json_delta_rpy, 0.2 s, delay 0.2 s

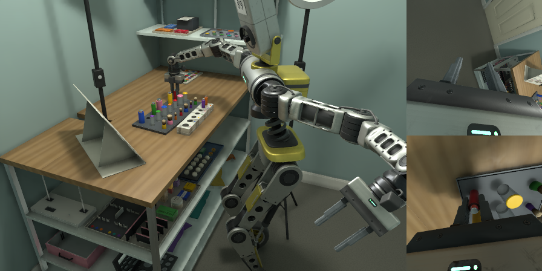R 408 -621 857, 0 0 -100, -89 45 0, 21. L 63 757 1089, 71 4 -70, 45 -80 41, 50. Base. Camera 360 1239 1606, -6 -87 -49, -100 7 0

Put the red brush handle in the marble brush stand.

{"right": {"position": {"x": -0.1, "y": 1.0, "z": 22.0}, "grip": 0.00}}
